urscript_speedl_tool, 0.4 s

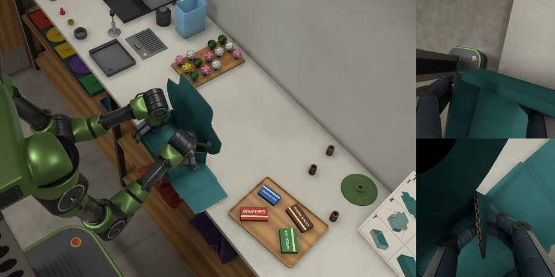R 30 1661 1082, 16 99 3, -6 4 -100, 0, tips 0 -7 144, 12 7 145, -12 6 143. L -147 1644 1181, -41 91 -8, 68 36 64, 73, tips 0 42 146, 12 -48 147, -12 -48 147. Base. Camera 1679, 4 81 58, 100 -5 0

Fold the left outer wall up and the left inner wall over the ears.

speedl(in_tool([0.000, 0.000, 0.000, 0.00, 0.00, 0.00]), a=5) # right
rq_move(255) # right
set_thumb([0.000, 0.000, 0.000]) # right
set_index([0.000, 0.000, 0.000]) # right
set_middle([0.000, 0.000, 0.000]) # right
speedl(in_tool([-0.001, -0.002, -0.001, 0.00, 0.00, 0.00]), a=5) # left
rq_move(57) # left
set_thumb([0.000, 0.020, -0.004]) # left
set_index([0.000, 0.000, 0.000]) # left
set_middle([0.000, 0.000, 0.000]) # left
set_base([0.000, 0.000, 0.000])
